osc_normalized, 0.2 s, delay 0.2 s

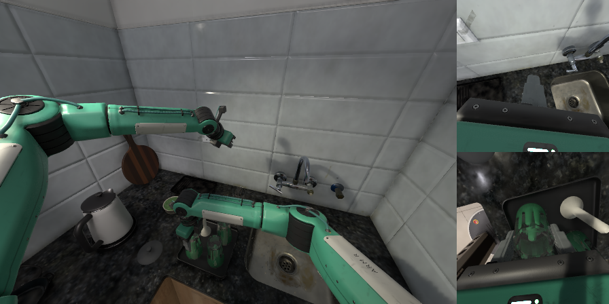R 504 197 91, 1 0 -100, 96 -28 1, 63. L 755 79 403, 63 -33 -70, -53 -85 -7, 0. Base. Camera 144 12 697, 88 10 -47, 12 -99 0

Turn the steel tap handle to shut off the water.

[0.005, 0.007, 0.026, 0.001, -0.009, 0.002, 0.17, 0.005, 0.001, -0.003, 0.000, 0.000, 0.000, 1.00, 0.000, 0.000, 0.000]
